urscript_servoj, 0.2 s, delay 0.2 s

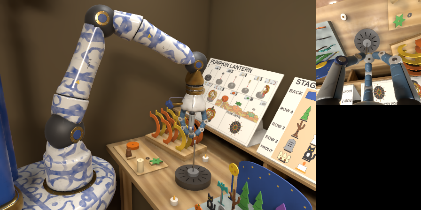R joints -6 22 -42 105 17 60 -70, 437 -201 198, 0 0 -100, 89 46 0, 21, tips 0 -17 146, 17 10 147, -16 10 146. Torso joints 517. Base. Camera -342 -685 616, 73 60 -33, 64 -77 1
servoj([-0.1093, 0.3780, -0.7403, 1.8248, 0.2912, 1.0555, -1.2183])
rq_move(217)
set_thumb([0.000, -0.017, 0.146])
set_index([0.017, 0.010, 0.147])
set_middle([-0.016, 0.010, 0.146])
set_torso([0.517])
set_base([0.000, 0.000, 0.0000])

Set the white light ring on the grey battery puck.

servoj([-0.0833, 0.4098, -0.7417, 1.8056, 0.3137, 1.0452, -1.2515])
rq_move(244)
set_thumb([0.000, -0.011, 0.143])
set_index([0.007, 0.004, 0.142])
set_middle([-0.008, 0.006, 0.142])
